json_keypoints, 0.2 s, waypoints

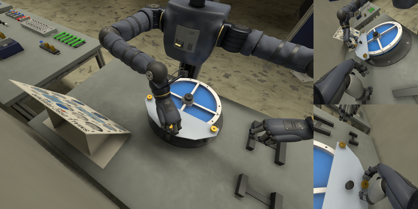R 543 141 134, 0 -1 -100, 55 84 -1, 36, tips 15 22 124, 24 73 125, 7 72 125, -10 41 64, -22 40 58. L 440 450 172, 0 0 -100, -26 96 0, 36, tips 15 -21 124, 24 -72 126, 6 -72 126, -10 -40 66, -21 -39 59. Base. Camera 815 230 641, -52 -30 -80, -51 86 1
{"right": {"points": [543.1, 142.2, 254.3, 527.3, 117.4, 134.6, 558.0, 164.1, 134.0], "thumb": [14.7, 21.6, 124.0], "index": [23.7, 72.6, 125.1], "middle": [6.6, 72.4, 125.2], "ring": [-10.0, 40.7, 64.2], "little": [-22.0, 39.6, 58.1]}, "left": {"points": [439.9, 450.5, 292.5, 432.3, 477.3, 172.4, 447.0, 423.2, 172.5], "thumb": [15.1, -21.2, 124.3], "index": [23.5, -72.1, 125.6], "middle": [6.2, -72.2, 125.8], "ring": [-10.2, -40.3, 65.8], "little": [-21.1, -39.1, 59.2]}, "base": [0.0, 0.0, 0.000]}

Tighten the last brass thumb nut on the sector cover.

{"right": {"points": [545.1, 142.4, 254.2, 538.3, 114.0, 134.4, 550.3, 168.8, 133.9], "thumb": [14.7, 21.1, 124.8], "index": [23.7, 72.5, 125.8], "middle": [6.6, 73.2, 124.5], "ring": [-10.0, 40.9, 65.7], "little": [-21.1, 39.8, 58.6]}, "left": {"points": [440.0, 450.9, 291.9, 432.2, 477.9, 171.9, 447.0, 423.5, 171.9], "thumb": [14.6, -21.4, 124.4], "index": [23.6, -72.1, 125.6], "ring": [-10.2, -40.2, 65.7], "little": [-20.7, -39.2, 59.3]}}
